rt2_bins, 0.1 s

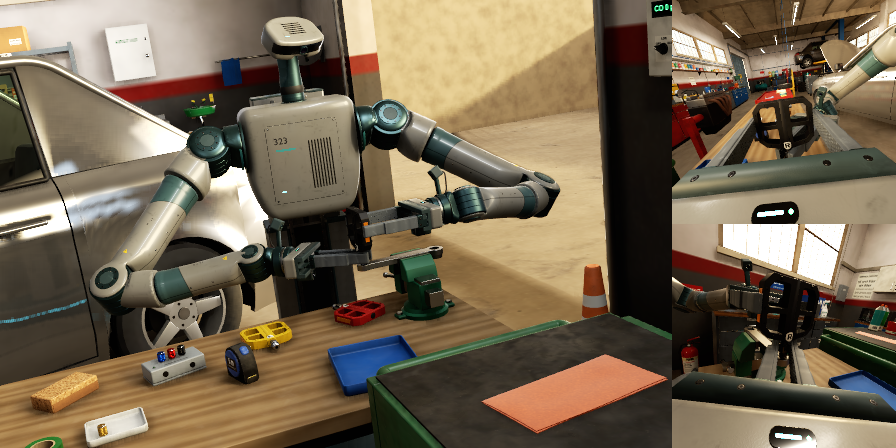R 502 50 962, 44 90 1, 90 -44 1, 18. L 499 49 1028, 14 -99 0, -99 -14 0, 99. Base. Camera 2030 -235 1398, -96 15 -22, 18 97 -13

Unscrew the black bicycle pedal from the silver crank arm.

0 127 128 128 128 128 152 254 128 128 128 128 128 128 77 128 128 128
